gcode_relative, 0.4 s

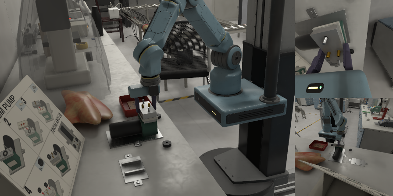R 513 315 100, 0 0 -100, -100 1 0, 47. Camera 754 1292 570, -21 -89 -40, -96 26 -8

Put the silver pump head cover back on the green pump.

G91 G1 X0.1 Y0.1 Z-1.0 A0.0 B0.0 C0.0 S59.5
